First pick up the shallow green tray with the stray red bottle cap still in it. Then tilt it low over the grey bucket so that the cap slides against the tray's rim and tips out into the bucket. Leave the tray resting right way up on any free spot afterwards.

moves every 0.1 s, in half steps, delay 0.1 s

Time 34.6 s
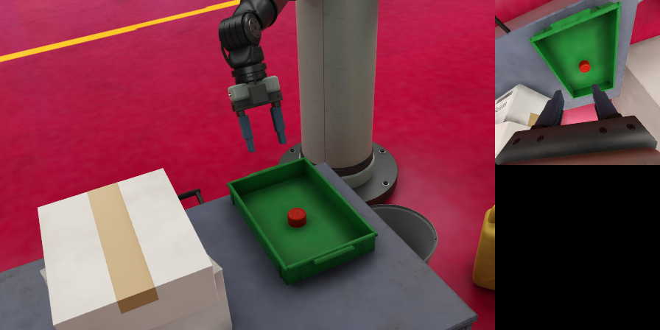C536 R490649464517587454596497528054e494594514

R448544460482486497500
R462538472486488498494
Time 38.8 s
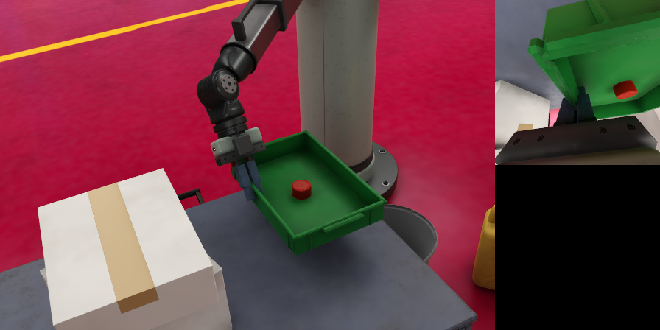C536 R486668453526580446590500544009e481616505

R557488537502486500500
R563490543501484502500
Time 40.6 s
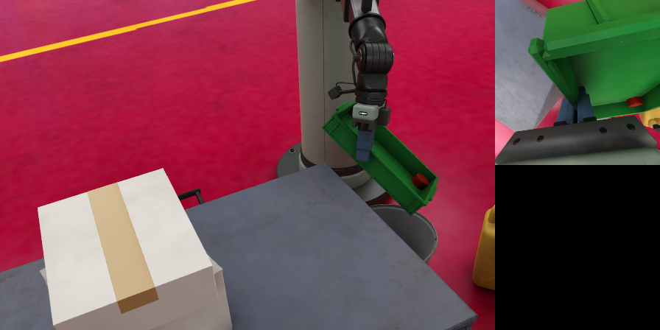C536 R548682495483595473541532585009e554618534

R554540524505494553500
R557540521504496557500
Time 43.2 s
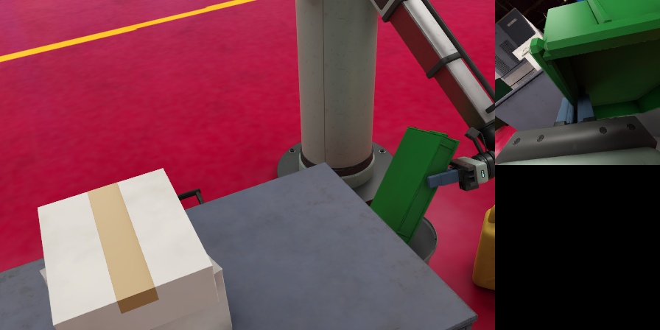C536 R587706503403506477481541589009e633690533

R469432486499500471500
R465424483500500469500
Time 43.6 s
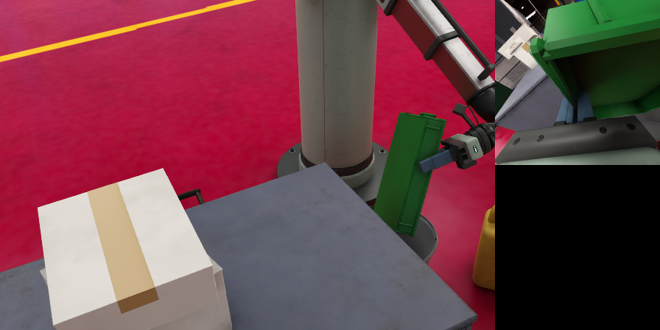C536 R580691499407528477492545589009e625666532

R447412472499500456500
R445414472497502456500
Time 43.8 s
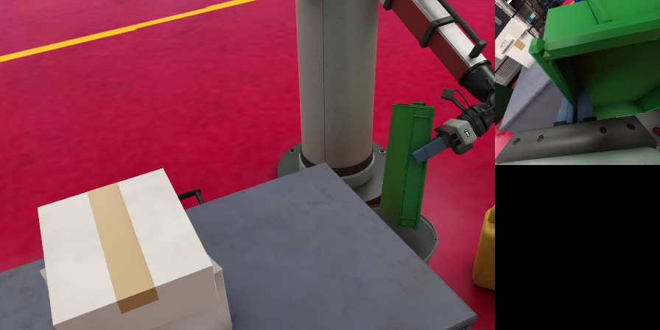C536 R574682496413543477500546589009e617650530

R438414468497502454500
R435420465498504452500
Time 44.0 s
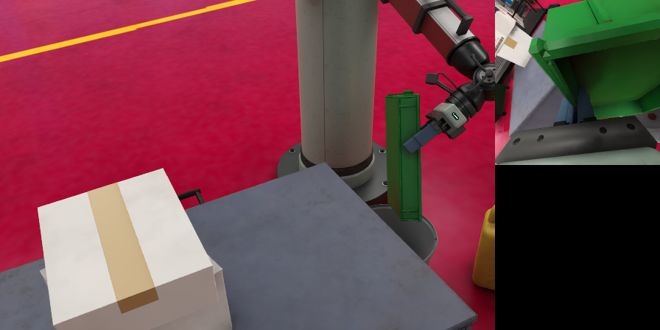C536 R568673493421557477509547588009e608635529

R429426461496506451500
R426432458494506451500
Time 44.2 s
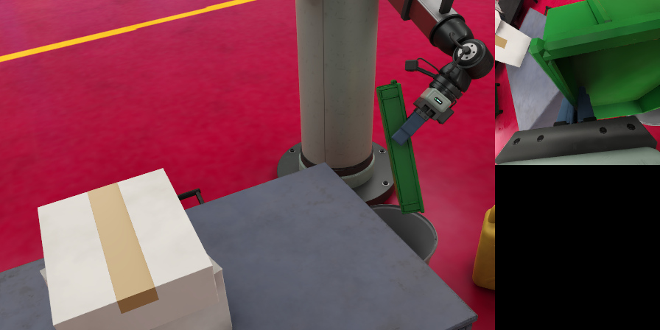C536 R561664489433571478519545587009e596620526

R422442459494508451500
R420450459493510453500
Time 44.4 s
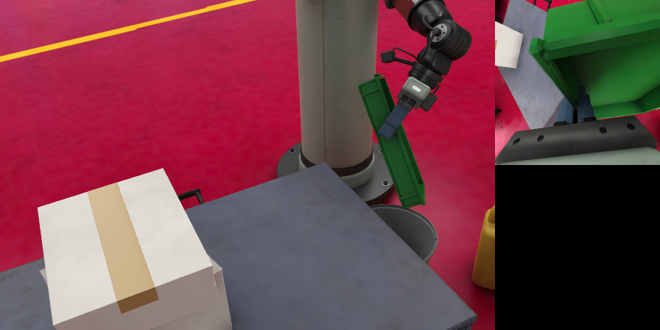C536 R553658485447582478529542586009e583608522

R414462455493512453500
R412474455491514454500
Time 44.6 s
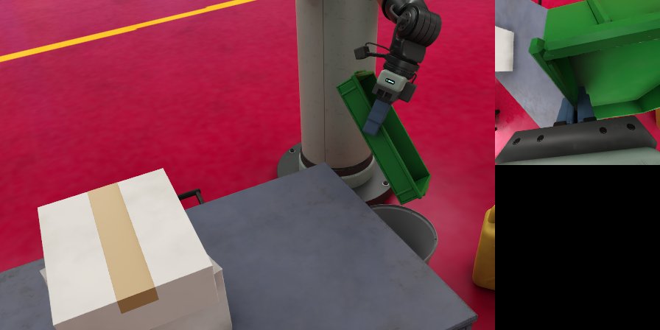C536 R544653480462590477540538583009e568600519

R406488455491518454500
R406496455491518456500
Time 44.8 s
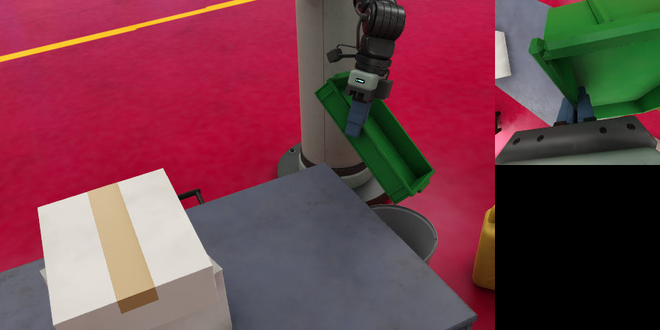C536 R535650475477594476551533579009e553595515

R406508457490520460500
R406518457487522462500
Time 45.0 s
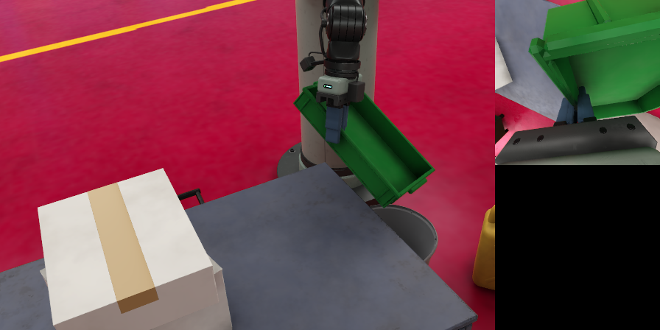C536 R524651470491596473561527574009e537593511

R410526458487522464500
R410530458488522466500
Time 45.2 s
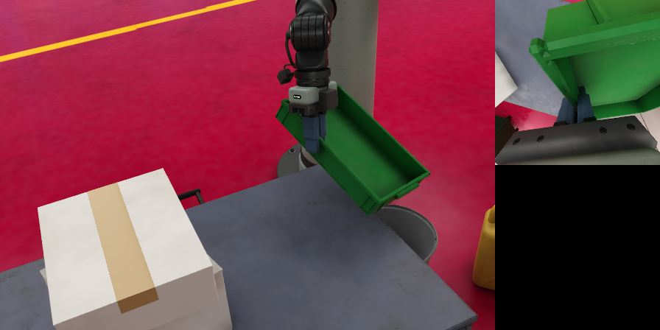C536 R514653466502595469571521567009e522595509

R415534460487520470500
R417540460487520472500
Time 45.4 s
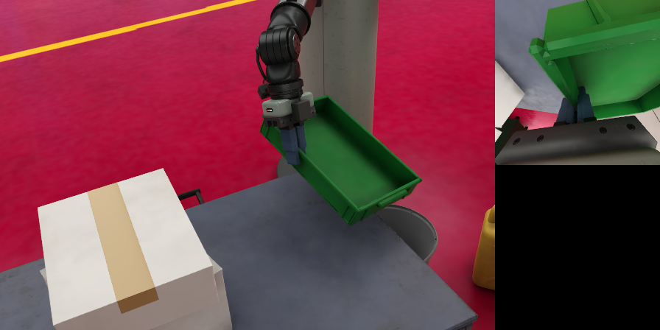C536 R505657461510593464578515560009e509599506

R426544465486520474500
R432546466488520476500
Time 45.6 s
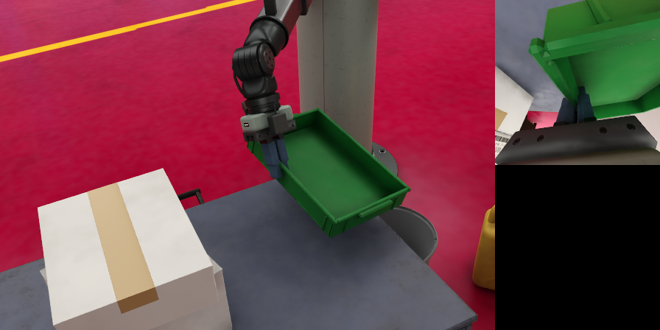C536 R496661457516589458584510554009e498604505

R441546471488518481500
R447548474490516483500
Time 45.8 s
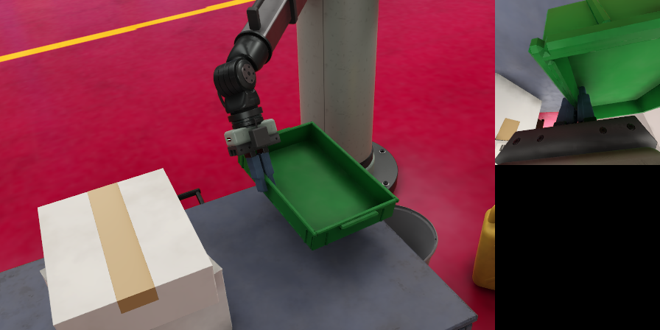C536 R489666453520585452588506547009e489611504

R462546480491512487500
R469544484492510490500
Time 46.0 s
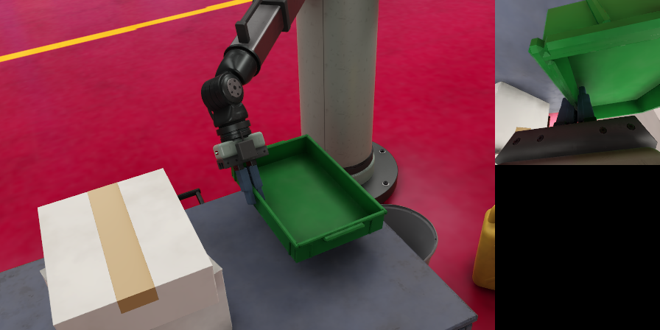C536 R484672451522582448591502542009e483617503

R485540492
R494536499
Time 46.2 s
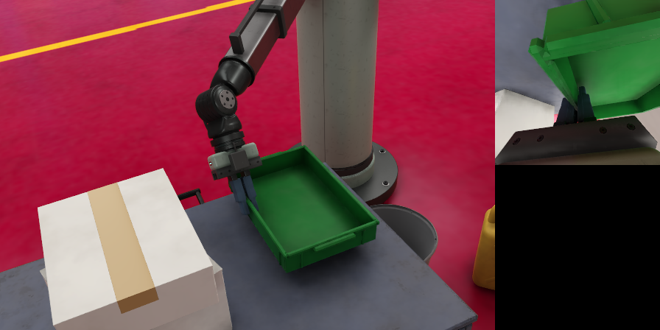C536 R481676449522580445592501539009e479623503

R500530502
R502524500
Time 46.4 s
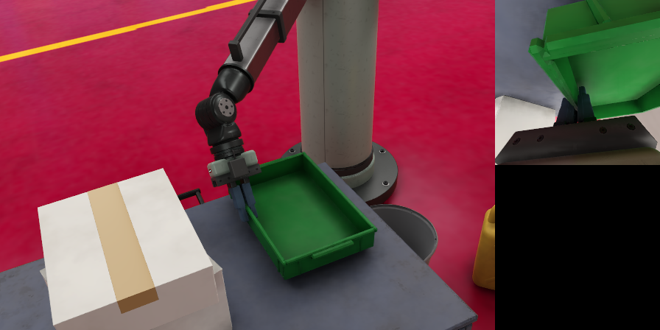C536 R481680449522580445592501539009e478627503

R500516500
R500510500
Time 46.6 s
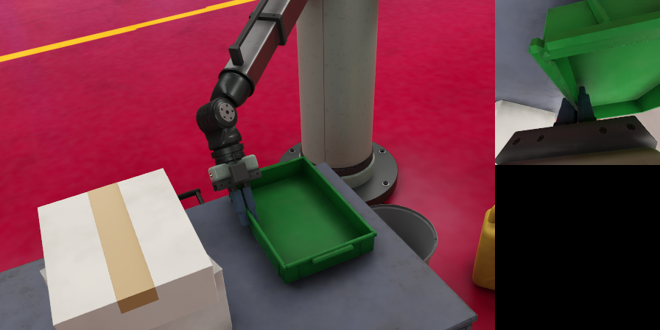C536 R481683449522580445592501539009e478629503

R500506502500500498500
hold
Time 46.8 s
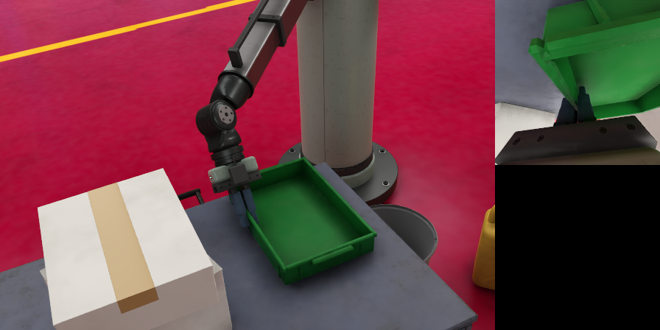C536 R481683449523580444592500539009e478630503

R500500500
hold
R500500500500500500519
hold
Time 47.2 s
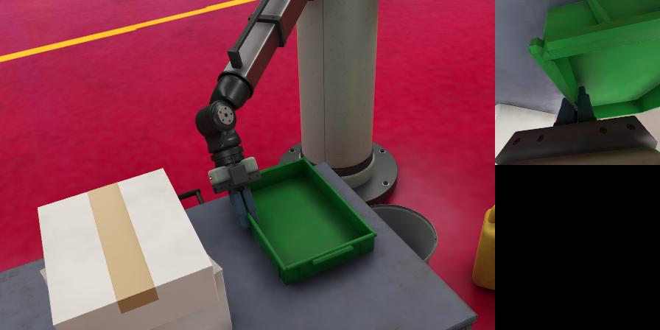C536 R481684449524580445592500539009e478631503

hold
hold
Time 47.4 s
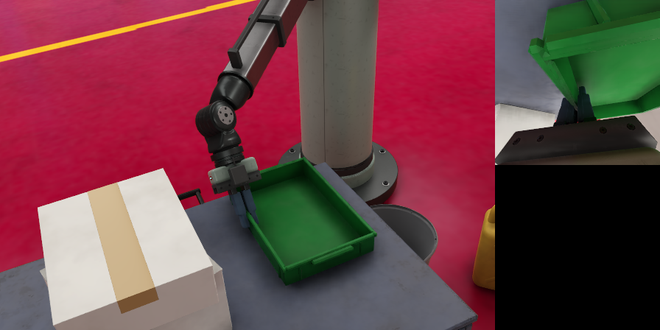C536 R481684449524580445592500539009e478631503

hold
hold
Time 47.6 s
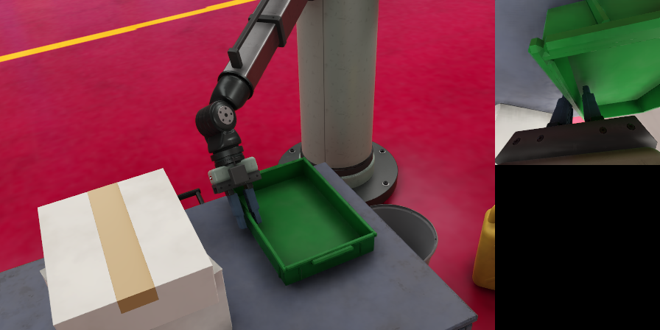C536 R481684449524580445592500539027e478631503

R500498500500500500515
R500482502
